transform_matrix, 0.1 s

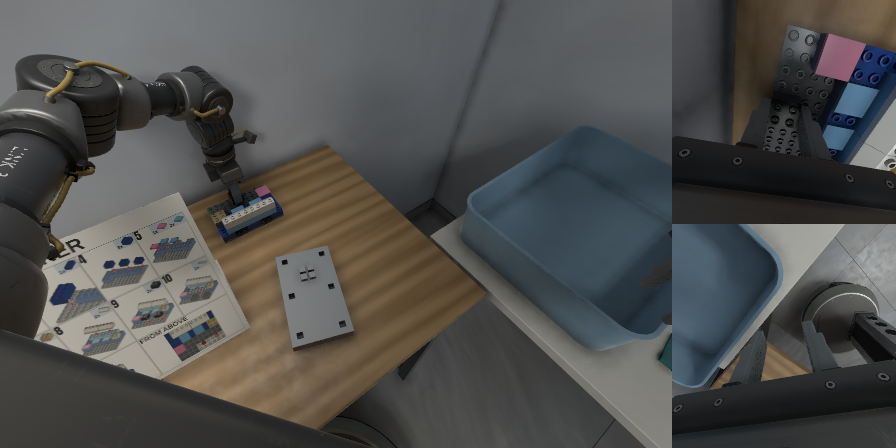R 419 -359 242, 0 0 -100, -97 -22 0, 42. L 616 424 31, 0 0 -100, -66 -75 0, 31. Base. Head 15 52. Camera 123 19 646, 60 16 -79, 26 -97 0
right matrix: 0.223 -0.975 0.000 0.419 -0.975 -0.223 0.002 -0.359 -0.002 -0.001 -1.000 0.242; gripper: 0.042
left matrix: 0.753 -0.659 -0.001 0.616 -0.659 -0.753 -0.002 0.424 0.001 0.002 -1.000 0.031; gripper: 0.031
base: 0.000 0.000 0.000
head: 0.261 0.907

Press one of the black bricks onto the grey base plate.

right matrix: 0.223 -0.975 0.000 0.419 -0.975 -0.223 0.002 -0.359 -0.002 -0.001 -1.000 0.241
left matrix: 0.753 -0.659 0.001 0.617 -0.659 -0.753 -0.002 0.424 0.002 0.001 -1.000 0.024; gripper: 0.000
